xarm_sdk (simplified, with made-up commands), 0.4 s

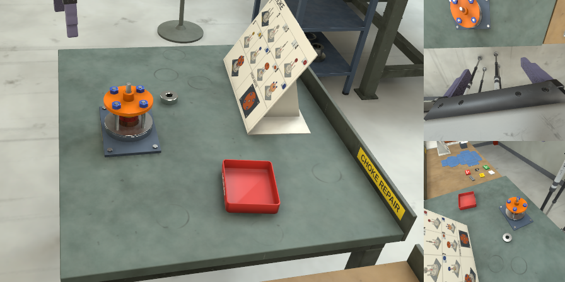R 508 -223 408, 0 0 -100, 0 -100 0, 110. Base. Camera 327 -1217 896, 38 68 -62, 90 -42 10
arm.set_servo_cartesian([508.3, -223.2, 408.5, 180.0, 0.0, 0.0])
arm.set_gripper_position(850)
base.move(0.0, 0.0, 0.0)

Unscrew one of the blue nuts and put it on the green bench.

arm.set_servo_cartesian([522.3, -215.8, 415.8, 180.0, 0.0, -1.8])
arm.set_gripper_position(541)
